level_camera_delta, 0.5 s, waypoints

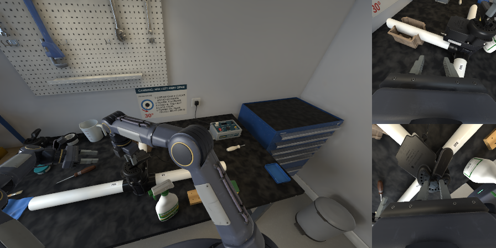R -254 506 381, 0 100 0, 87 0 -50, 26. L -482 556 443, 70 57 44, 53 0 -85, 50. Base. Camera 745, 0 61 80, 100 0 0

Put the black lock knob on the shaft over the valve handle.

R500498498499500500474 L501500500501500500500 B500500500
